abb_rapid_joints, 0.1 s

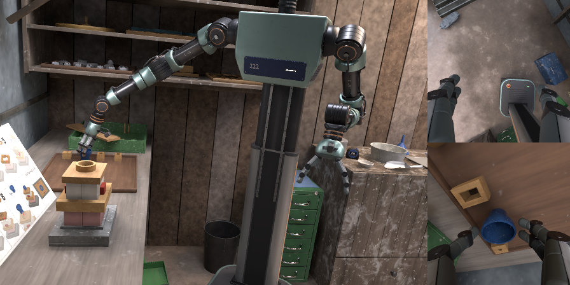R joints -19 59 39 78 -37 -68, 193 -809 855, 11 -30 -95, 95 32 0, 67, tips 0 -43 145, 12 42 147, -12 42 146. L joints -41 8 142 4 -84 97, 270 250 976, 30 0 -95, 0 -100 0, 126, tips 0 75 145, 12 -74 147, -12 -74 147. Torso joints 880. Base. Camera 1428 316 1377, -90 -36 -26, -39 91 10
T_ROB_R: MoveAbsJ [-18.9,59.0,39.3,77.8,-37.0,-67.8], vmax, fine, tool0;
T_ROB_R: g_MoveTo 67.3;
T_ROB_R: Set_thumb [0.0,-42.7,145.0];
T_ROB_R: Set_index [11.5,41.5,146.8];
T_ROB_R: Set_middle [-11.5,41.9,146.4];
T_ROB_L: MoveAbsJ [-40.7,8.4,142.0,4.4,-83.7,96.7], vmax, fine, tool0;
T_ROB_L: g_MoveTo 126.1;
T_ROB_L: Set_thumb [0.0,75.1,145.4];
T_ROB_L: Set_index [11.5,-74.1,146.5];
T_ROB_L: Set_middle [-11.5,-74.1,146.5];
Set_torso [879.8];
Set_base [0.0,0.0,0.0];

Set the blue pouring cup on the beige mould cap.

T_ROB_R: g_MoveTo 58.5;
T_ROB_R: Set_thumb [0.0,-37.7,145.0];
T_ROB_R: Set_index [11.5,36.5,146.8];
T_ROB_R: Set_middle [-11.5,36.9,146.4];
Set_base [0.1,-0.2,0.0];
